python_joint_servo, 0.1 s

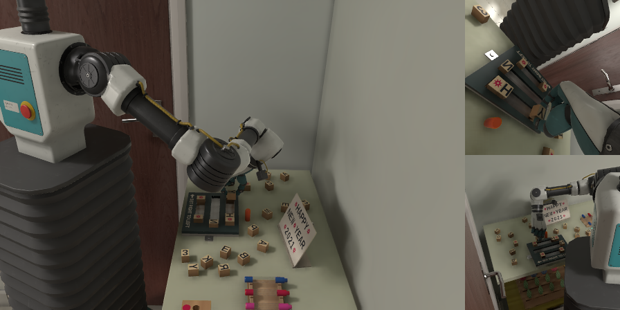R joints -11 61 103 99 -83 -113, 306 -378 884, 24 12 -96, -43 90 0, 12, tips 15 28 124, 15 64 125, 6 45 63, -10 43 56, -22 42 51. Torso joints 426. Base. Camera -671 -852 1583, 80 39 -46, 45 -89 2
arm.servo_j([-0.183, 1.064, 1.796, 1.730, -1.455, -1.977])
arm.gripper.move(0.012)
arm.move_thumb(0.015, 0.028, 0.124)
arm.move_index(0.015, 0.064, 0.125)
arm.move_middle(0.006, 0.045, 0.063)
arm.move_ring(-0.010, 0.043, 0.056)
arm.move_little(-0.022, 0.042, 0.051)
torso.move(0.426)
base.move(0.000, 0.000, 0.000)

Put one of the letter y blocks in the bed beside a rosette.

arm.servo_j([-0.188, 1.066, 1.796, 1.741, -1.457, -1.987])
arm.gripper.move(0.000)
arm.move_thumb(0.016, 0.040, 0.121)
arm.move_index(0.017, 0.051, 0.121)
arm.move_ring(-0.011, 0.043, 0.056)
